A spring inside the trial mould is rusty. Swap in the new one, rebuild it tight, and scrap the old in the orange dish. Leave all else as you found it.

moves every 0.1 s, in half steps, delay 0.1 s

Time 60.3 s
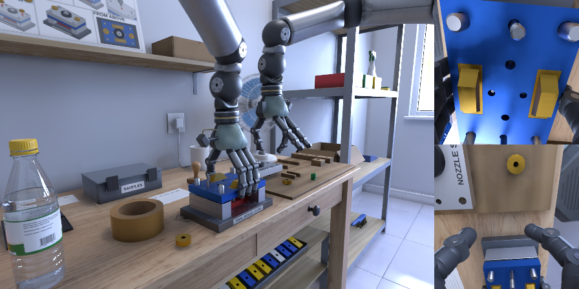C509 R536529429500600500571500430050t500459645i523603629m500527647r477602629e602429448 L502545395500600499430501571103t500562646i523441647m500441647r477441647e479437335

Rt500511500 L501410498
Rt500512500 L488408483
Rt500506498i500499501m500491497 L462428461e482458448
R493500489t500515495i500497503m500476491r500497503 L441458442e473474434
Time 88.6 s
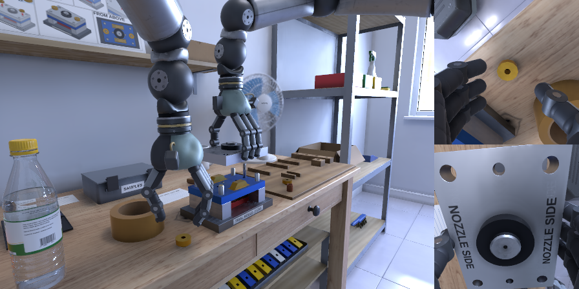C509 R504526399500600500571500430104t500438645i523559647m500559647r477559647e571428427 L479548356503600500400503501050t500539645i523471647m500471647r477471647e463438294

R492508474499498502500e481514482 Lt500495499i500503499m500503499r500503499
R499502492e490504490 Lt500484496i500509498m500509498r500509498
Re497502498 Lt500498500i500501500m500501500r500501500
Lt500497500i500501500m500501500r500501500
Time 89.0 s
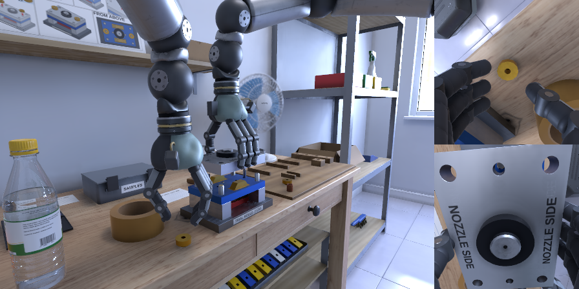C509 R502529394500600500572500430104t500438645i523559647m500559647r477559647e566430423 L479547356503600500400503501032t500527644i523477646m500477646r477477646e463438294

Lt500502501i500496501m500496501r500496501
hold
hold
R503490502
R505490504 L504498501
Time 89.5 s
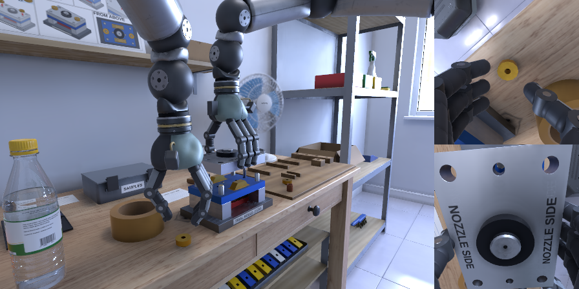C509 R502528394500600499572500430104t500438645i523559647m500559647r477559647e566430423 L479547356503600500400503501036t500528645i523474647m500474647r477474647e463438294

hold
hold
hold
R504492498
R504494498501502498500
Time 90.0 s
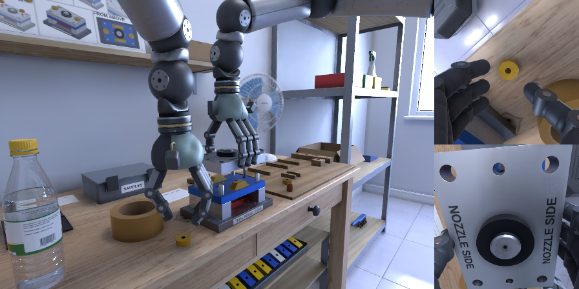C509 R502528394500600499572500430104t500438645i523559647m500559647r477559647e567430424 L480548357503600500400503501036t500528645i523474647m500474647r477474647e463438294

R503496500
R503500500498500499500
R504500501
R504500501
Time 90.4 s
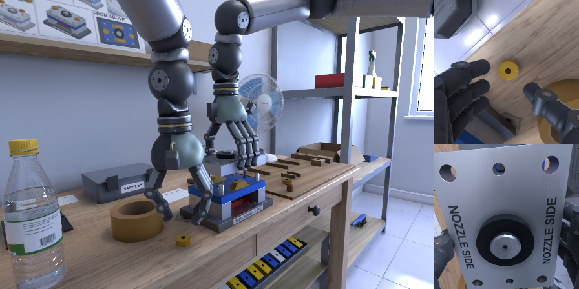C509 R502530394501600499571499430104t500438645i523559647m500559647r477559647e566431423 L480548356503600500400503501036t500528645i523474647m500474647r477474647e463438294

R503500500
R504500498
R503500500
R503500500
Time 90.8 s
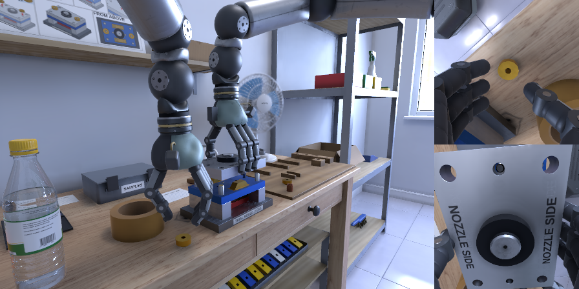C509 R503532394501600499571499430104t500438645i523559647m500559647r477559647e566432423 L480548357503600500400503501036t500528645i523474647m500474647r477474647e463438294

R503500500
R504500498
R506500499
R506500502
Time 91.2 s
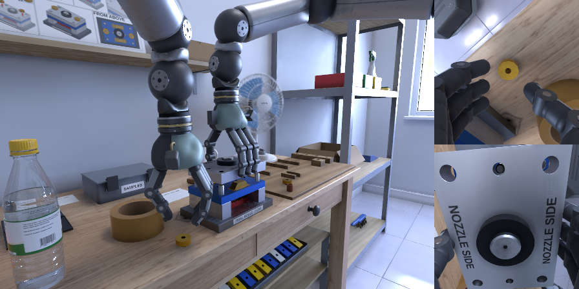C509 R503534394501600499571499430104t500438645i523559647m500559647r477559647e565434423 L480548357503600500400503501036t500528645i523474647m500474647r477474647e463438294

R503500502
R502496501
R500494500502500501500
R501494498
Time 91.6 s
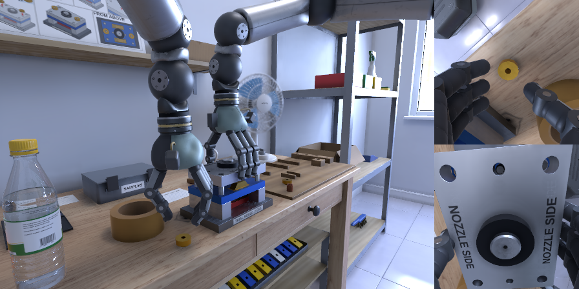C509 R502535394501600499571499430103t500438645i523559647m500559647r477559647e565435423 L480548356503600500400503501036t500528645i523474647m500474647r477474647e463438294

R504494495
R505496496
R507496498
R506492502
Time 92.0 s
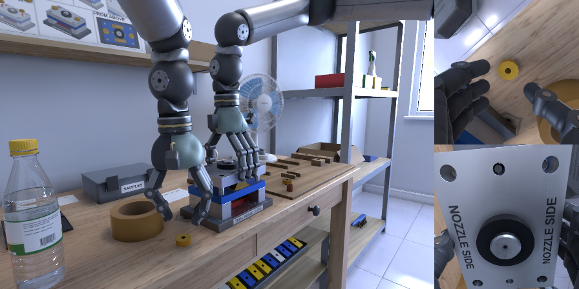C509 R503536394500600499571499430104t500438645i523559647m500559647r477559647e565435423 L480548357503600500400503501036t500528645i523474647m500474647r477474647e463438294

R505490504
R503492502
R503496500
R503500500
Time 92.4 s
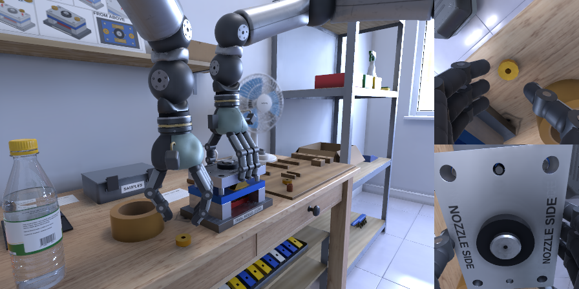C509 R503536394500600499571499430104t500438645i523559647m500559647r477559647e565435423 L480548356503600500400503501036t500528645i523474647m500474647r477474647e463438294

R504504501
R504502501
R504502501
R503502500
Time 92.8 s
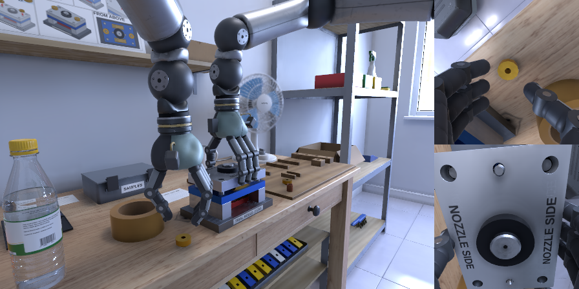C509 R502538394500600499571499430104t500438645i523559647m500559647r477559647e565436423 L480548356503600500400503501036t500528645i523474647m500474647r477474647e463438294

R504502498
R504500498e495502494
R503506500t500524501i500486501m500488501r500487501e495500494
R503504500t500499500i500500501m500500501r500500501
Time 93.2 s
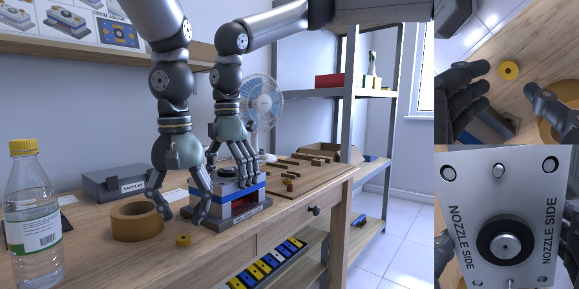C509 R503541394501600499571499430104t500438645i523559647m500559647r477559647e564438423 L480548357503600500400503501036t500528645i523474647m500474647r477474647e463438294

Ri500501500m500501500r500501500
hold
R504502501t500500501
Ri500501500m500501500r500501500
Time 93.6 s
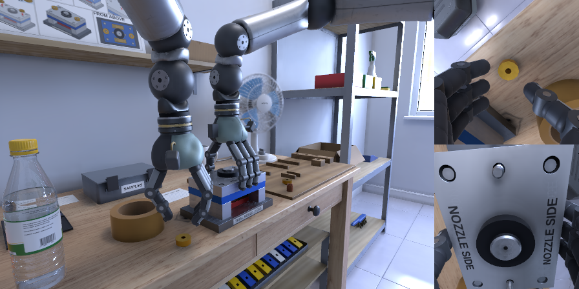C509 R503541394501600499571499430109t500435645i523561646m500561647r477561646e564437422 L480548356503600500400503501036t500528645i523474647m500474647r477474647e463438294

Rt500496500i500504500m500504500r500504500
Rt500494499i500508500m500508500r500508500
Rt500495499i500505500m500506500r500505500
Rt500499500i500502500m500502500r500502500
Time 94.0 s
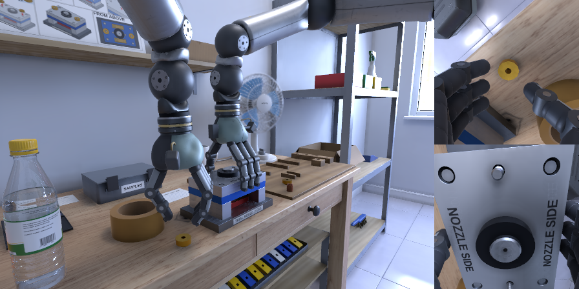C509 R503541394500600499571499430118t500431645i523567646m500567647r477567646e564437423 L480548356503600500400503501036t500528645i523474647m500474647r477474647e463438294

Ri500499500m500499500r500499500
R503496500
Rm500499500
hold
R503492500
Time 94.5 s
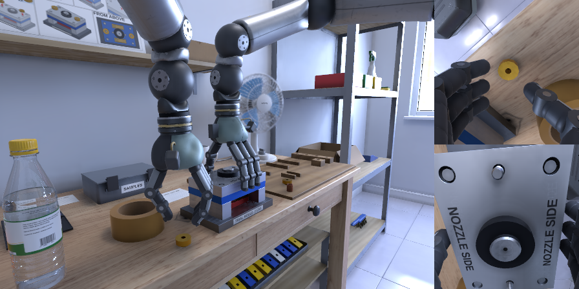C509 R503541394500600499571499430118t500431645i523567646m500567647r477567647e564437423 L480548356503600500400503501036t500528645i523474647m500474647r477474647e463438294

R503480500
R503466500
R503450500
R516446512t500503500i500496500m500497500r500496500
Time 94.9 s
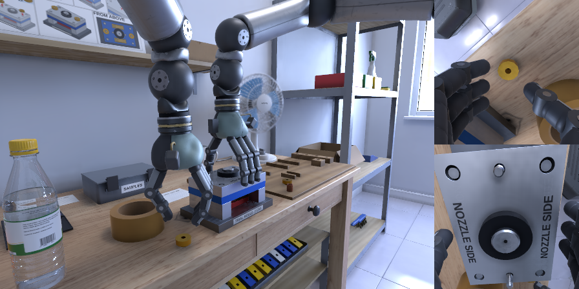C509 R503537394500600499571499430118t500431645i523567647m500567647r477567647e565435423 L480548356503600500400503501036t500528645i523474647m500474647r477474647e463438294

R543454536t500507500i500493500m500494500r500493500
R565472556t500510500i500490500m500491500r500490500
R577486564498498499500t500510500i500489500m500490500r500489500
R578496566498490499500t500508500i500489500m500489500r500489500
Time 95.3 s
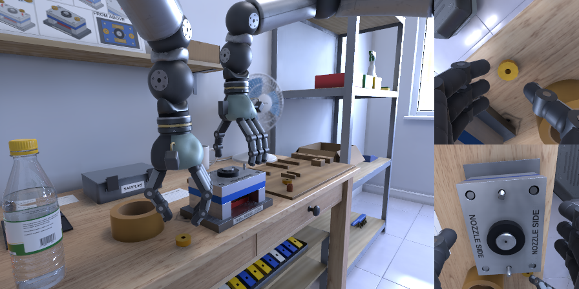C509 R511528401500600500571500430106t500437645i523560647m500561647r477560647e574429431 L480548356503600500400503501036t500528645i523474647m500474647r477474647e463438294

R578500563498480499500t500506500i500489500m500489500r500489500e570486547
R576500562498470499500t500506500i500489500m500489500r500489500
R577496564500464500500t500507500i500488500m500489500r500488500
R577498564500462500500t500508500i500488500m500489500r500488500
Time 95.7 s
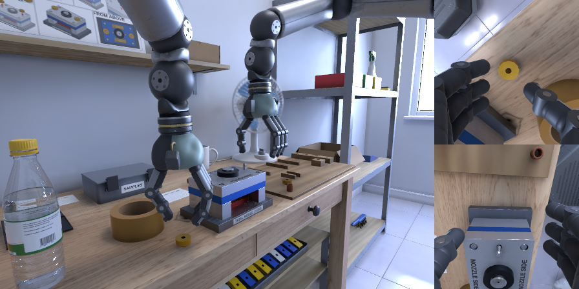C509 R527528416501600499581499441085t500445645i523547647m500548647r477547647e590426442 L480548356503600500400503501036t500528645i523474647m500474647r477474647e463439294

R577502564500460497500t500509500i500488500m500489500r500488500
R572514561500460497500t500510500i500488500m500488500r500488500
R562534551500462500500t500510500i500494500m500488500r500494500e547508518
R549552538500460500500t500510500i500495500m500495500r500495500
